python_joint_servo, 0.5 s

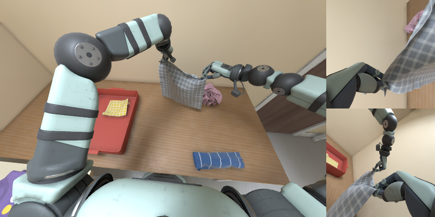R joints 137 55 36 106 -6 -19 -74, 556 -149 303, 33 47 -82, 46 68 57, 0, tips 13 36 105, 23 40 105, 6 40 104, -8 36 47. L joints 129 -3 46 57 47 -20 -57, 672 50 305, 19 32 -93, -87 50 0, 0, tips 15 -37 104, 24 -43 106, 4 -35 104, -8 -36 47. Torso joints 716. Base. Head 5 55. Camera 127 4 638, 57 5 -82, 9 -100 0
right.servo_j([2.394, 0.962, 0.628, 1.842, -0.105, -0.324, -1.297])
right.gripper.move(0.000)
right.move_thumb(0.013, 0.036, 0.105)
right.move_index(0.023, 0.040, 0.105)
right.move_middle(0.006, 0.040, 0.104)
right.move_ring(-0.008, 0.036, 0.047)
left.servo_j([2.247, -0.050, 0.805, 0.997, 0.823, -0.343, -1.000])
left.gripper.move(0.000)
left.move_thumb(0.015, -0.037, 0.104)
left.move_index(0.024, -0.043, 0.106)
left.move_middle(0.004, -0.035, 0.104)
left.move_ring(-0.008, -0.036, 0.047)
torso.move(0.716)
base.move(0.000, 0.000, 0.000)
head.move(0.088, 0.961)

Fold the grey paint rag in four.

right.servo_j([2.394, 0.962, 0.628, 1.842, -0.105, -0.323, -1.297])
right.move_thumb(0.015, 0.058, 0.095)
right.move_index(0.016, 0.030, 0.100)
right.move_middle(0.004, 0.032, 0.100)
left.move_thumb(0.015, -0.057, 0.095)
left.move_index(0.017, -0.031, 0.101)
left.move_middle(0.004, -0.029, 0.100)
